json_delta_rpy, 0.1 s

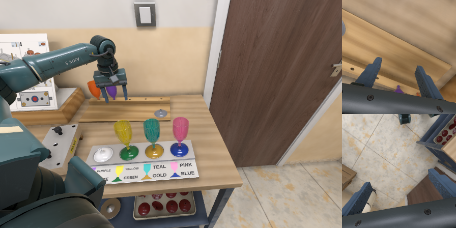R 378 -247 333, 0 0 -100, 0 100 0, 110. L 413 544 117, 6 9 -99, -77 64 1, 66. Base. Head 35 38. Camera 101 49 451, 65 45 -61, 57 -82 0

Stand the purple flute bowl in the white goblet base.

{"left": {"position": {"x": 8.2, "y": 18.0, "z": 1.1}, "rotation": {"roll": 0.6, "pitch": -0.7, "yaw": 1.4}}}
